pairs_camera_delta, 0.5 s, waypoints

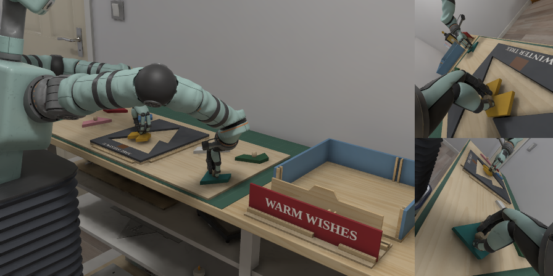R 21 98 1382, -1 94 34, -33 -33 88, 17, tips 13 23 105, 20 52 106, 5 54 105. L -229 -26 1659, 0 93 36, -72 -25 64, 8, tips 13 -27 105, 21 -45 106, 6 -49 105. Base. Camera 1409, 2 -94 -35

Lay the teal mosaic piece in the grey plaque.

R: position x=+0 y=+3 z=+2 grip=-17 thumb thumb_x=+1 thumb_y=+7 thumb_z=-1 index index_x=+0 index_y=-7 index_z=-1 middle middle_x=+0 middle_y=-6 middle_z=-1 | L: position x=+0 y=+4 z=+2 grip=-8 thumb thumb_x=+1 thumb_y=-9 thumb_z=-2 index index_x=-1 index_y=+4 index_z=-1 middle middle_x=-1 middle_y=+6 middle_z=-3 | base forward=+0 left=+0 turn_left=+0.0
